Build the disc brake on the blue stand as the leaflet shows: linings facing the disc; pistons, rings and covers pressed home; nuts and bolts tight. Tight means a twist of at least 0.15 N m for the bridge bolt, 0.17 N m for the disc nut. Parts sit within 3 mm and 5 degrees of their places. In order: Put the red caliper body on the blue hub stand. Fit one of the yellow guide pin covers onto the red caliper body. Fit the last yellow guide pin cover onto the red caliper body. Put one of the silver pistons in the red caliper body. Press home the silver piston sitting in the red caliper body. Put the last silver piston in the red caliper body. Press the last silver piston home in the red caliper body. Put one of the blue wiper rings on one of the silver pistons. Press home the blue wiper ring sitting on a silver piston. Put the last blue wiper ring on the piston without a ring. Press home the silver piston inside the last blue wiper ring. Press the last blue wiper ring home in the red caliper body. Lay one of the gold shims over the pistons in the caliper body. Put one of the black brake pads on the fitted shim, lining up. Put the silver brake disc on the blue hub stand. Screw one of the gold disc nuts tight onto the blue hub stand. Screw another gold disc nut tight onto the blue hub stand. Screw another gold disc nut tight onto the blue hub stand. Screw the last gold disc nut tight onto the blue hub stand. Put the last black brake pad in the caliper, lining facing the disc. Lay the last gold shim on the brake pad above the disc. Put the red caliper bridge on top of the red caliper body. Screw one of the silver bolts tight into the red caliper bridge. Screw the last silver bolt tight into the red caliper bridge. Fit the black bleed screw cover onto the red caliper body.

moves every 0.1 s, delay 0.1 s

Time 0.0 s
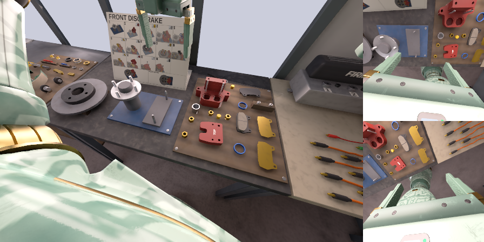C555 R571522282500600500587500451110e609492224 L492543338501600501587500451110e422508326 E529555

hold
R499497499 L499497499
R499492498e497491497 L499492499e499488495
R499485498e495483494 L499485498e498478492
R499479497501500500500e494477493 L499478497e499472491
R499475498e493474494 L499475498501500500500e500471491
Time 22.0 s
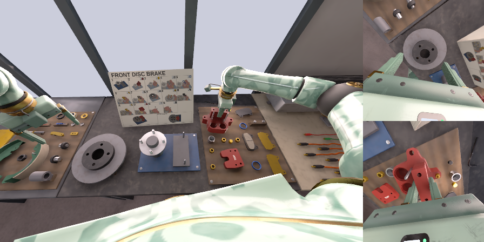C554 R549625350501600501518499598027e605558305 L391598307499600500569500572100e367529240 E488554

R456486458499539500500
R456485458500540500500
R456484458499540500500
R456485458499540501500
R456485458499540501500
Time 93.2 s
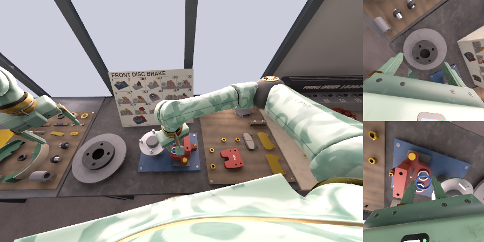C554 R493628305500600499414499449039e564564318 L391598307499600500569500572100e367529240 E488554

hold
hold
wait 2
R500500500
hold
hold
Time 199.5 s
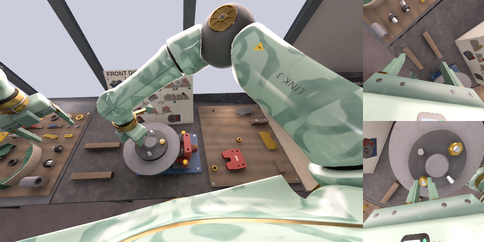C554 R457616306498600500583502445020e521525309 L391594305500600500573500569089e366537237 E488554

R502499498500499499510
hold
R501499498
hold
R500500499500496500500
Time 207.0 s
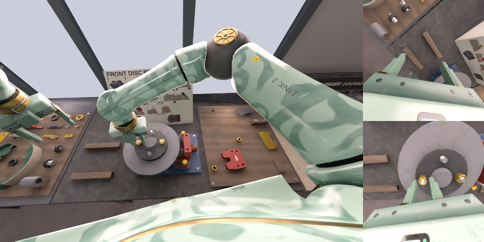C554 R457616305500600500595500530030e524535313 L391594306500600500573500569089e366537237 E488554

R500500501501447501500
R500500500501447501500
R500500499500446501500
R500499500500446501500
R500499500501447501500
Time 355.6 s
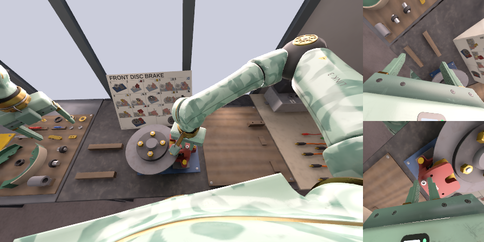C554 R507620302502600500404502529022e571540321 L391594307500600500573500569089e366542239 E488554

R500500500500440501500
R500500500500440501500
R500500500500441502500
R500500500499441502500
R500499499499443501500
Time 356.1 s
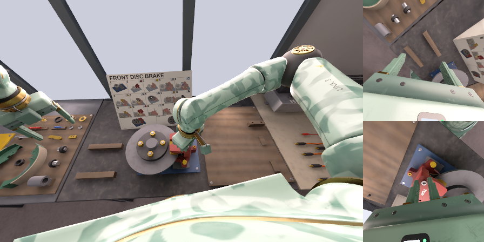C554 R507620302501600501430501429022e574545321 L391594307500600500573500569089e366542239 E488554

R500499499500449501500
R500500499500466501500
R500500500500483501478
R500500500500494500500
hold
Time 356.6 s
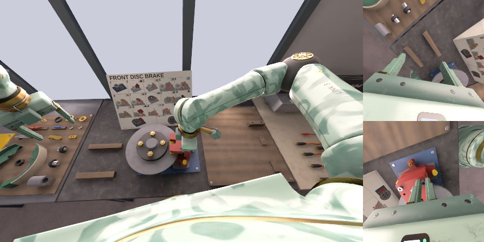C554 R507620302499600500498500400012e575549320 L391594307500600500573500569089e366542239 E488554

hold
R500500501500505500500
R500500501500525500500
R500500501500546500500
R500500501500557499500
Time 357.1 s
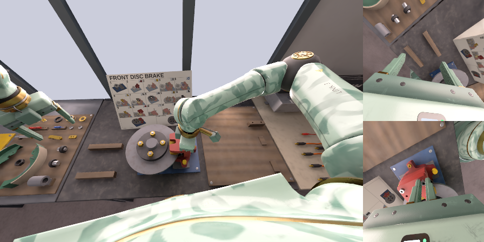C554 R507620302500600500484500401012e575548320 L391594307500600500573500569089e366542239 E488554

R500500501500560499500e497494501
R500500501500561499500
R500500501500561499500
R500500501500560499500
R500500501500560499500
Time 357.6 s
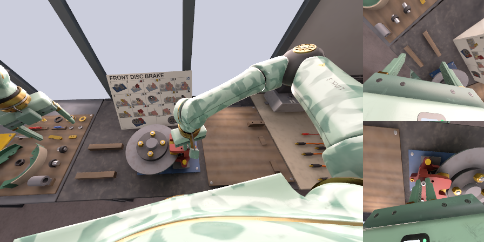C554 R507621302499600500403499477012e574544321 L391594307500600500573500569089e366542239 E488554

R500500501500561499500
R501500501500561499500
R501500501500560499500
R501500500500560499500
R501500500499561499500
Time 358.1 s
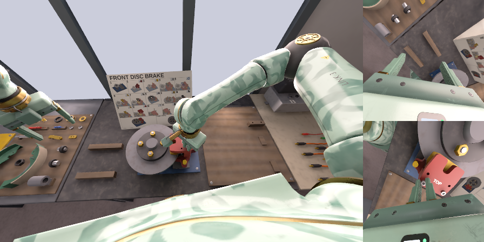C554 R507621302499600500434499575012e572539321 L391594307500600500573500569089e366542239 E488554

R501500500499561499500
R501500500499560498500
R501500500499560498500
R501500500499560499500e497493500
R501500500500559499500
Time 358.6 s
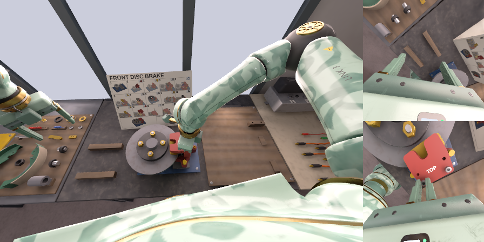C554 R507621302500600500527500596012e570534322 L391594307500600500573500569089e366542239 E488554

R501500500500559499500
R501500499499560499500
R501500499499560499500
R501500499500559499500e497493500
R501500499500559499500
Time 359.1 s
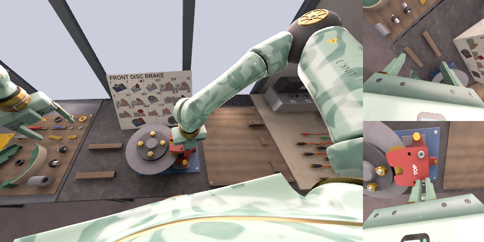C554 R507620302499600500598501520012e567529321 L391594307500600500573500569089e366542239 E488554

R501500499500556499500
R501500499499536499500
hold
R501500499500502500500
hold
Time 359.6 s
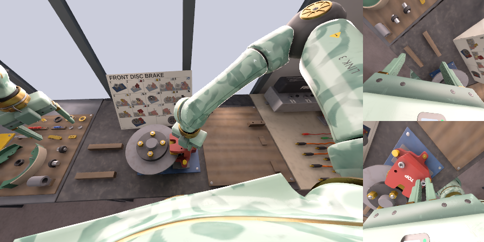C554 R507620302499600500586501448012e566527321 L391594307500600500573500569089e366542239 E488554

hold
R500500499500500499510
hold
hold
hold
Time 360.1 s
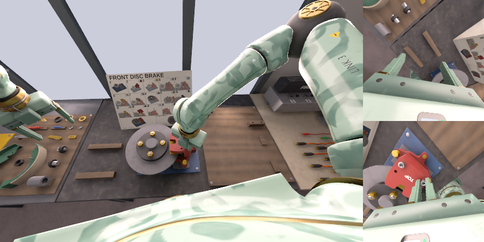C554 R507620302500600500585500448012e565526321 L391594307500600500573500569089e366542239 E488554

hold
hold
R501500500500496500500
R501500500500475501500
R500499500500454501500
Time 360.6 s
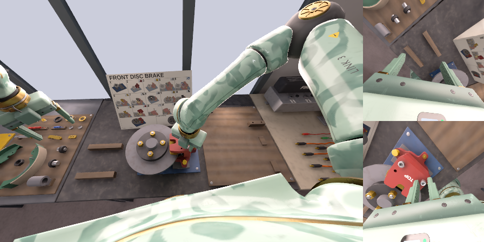C554 R507620302500600500588500453022e565526321 L391594307500600500573500569089e366542239 E488554

R500499500500443501500
R500500500500441501500
R500500500500440501500
R500500500501440501500
R500500499501440501500
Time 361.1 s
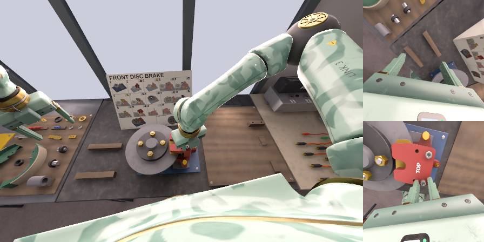C554 R507620302499600500585501553022e568531321 L391594307500600500573500569089e366542239 E488554

R500499500501440501500
R500499500500441500500
R501500500500441500500
R500500499500440501500
R500500499500440501500
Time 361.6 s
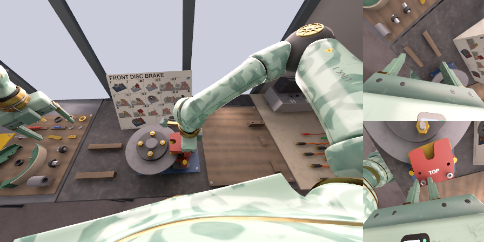C554 R507620302500600500492500600022e570535321 L391594307500600500573500569089e366542239 E488554

R501500500501441501500
R500500500501441501500
R500499500501440501500
R500499500500440501500
R501500500500440500500
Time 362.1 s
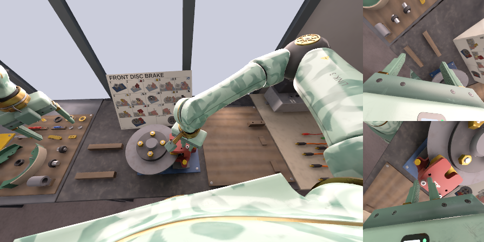C554 R507620302499600500413499549022e572540321 L391594307500600500573500569089e366542239 E488554

R500500500501441501500
R500500499501441501500
R500499500501440501500
R500500500500440501500
R500500500500441500500
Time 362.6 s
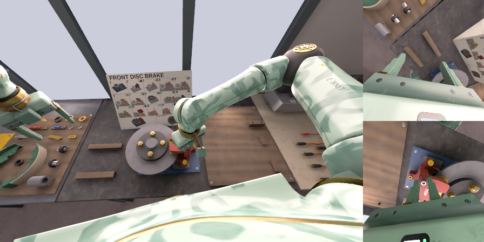C554 R507620302499600500423500436022e574544321 L391594307500600500573500569089e366542239 E488554

R500500499500444500500
R500499500501449501500
R501499500500466501500
R501500500500483500478
R500500500
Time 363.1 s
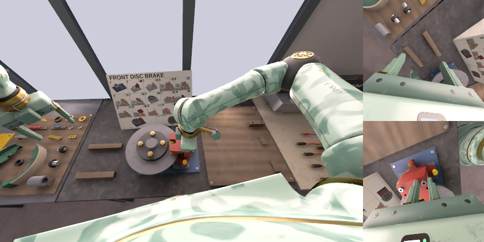C554 R507620302500600500495500400022e575548320 L391594307500600500573500569089e366542239 E488554

hold
hold
R500500501500504500500
R500500501500524500500
R500500501500547500500
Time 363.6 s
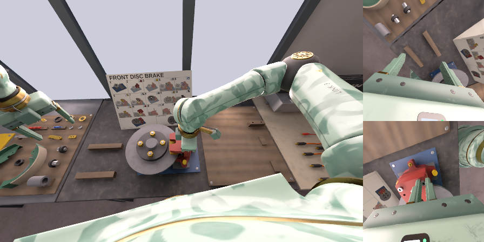C554 R507620302500600500493500400012e575548320 L391594307500600500573500569089e366542239 E488554

R500500501500558500500e498494500
R500500501500560499500
R500500501500561499500
R500500501500561499500
R500500501500561499500
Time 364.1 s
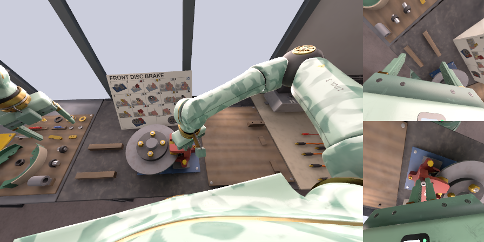C554 R507621302499600500410499456012e574545321 L391594307500600500573500569089e366542239 E488554

R500500501500561499500
R500500501500561499500
R501500501500561499500
R501500501500560499500
R501500501499560498500
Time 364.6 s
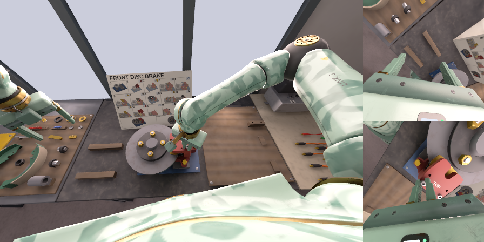C554 R506621302499600500419499559012e572540321 L391594307500600500573500569089e366542239 E488554

R501500501499561498500e497493501
R501500500500561499500
R501500500500561499500
R501500500499561499500
R502500500499560499500
